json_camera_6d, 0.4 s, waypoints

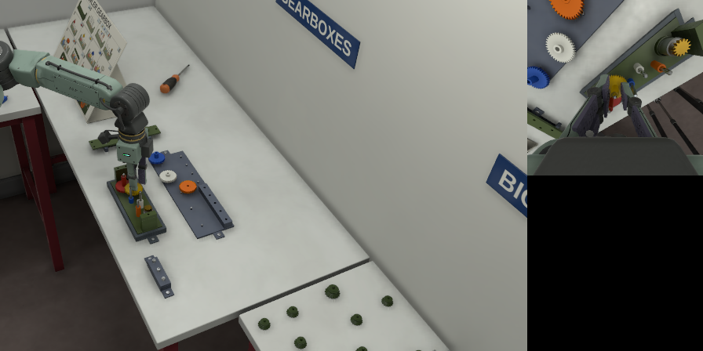R -330 13 1537, -9 74 66, -19 64 -74, 18. Base. Camera 1921, 9 -75 -66
{"arm": {"position": [-0.330, 0.013, 1.537], "rotation": [0.978, 0.193, -0.082, -0.189, 0.641, -0.744], "gripper": 0.018}, "base": [0.000, 0.000, 0.000]}

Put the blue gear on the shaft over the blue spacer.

{"arm": {"position": [-0.330, 0.008, 1.532], "rotation": [0.978, 0.192, -0.082, -0.188, 0.640, -0.745], "gripper": 0.018}, "base": [0.000, 0.000, 0.000]}
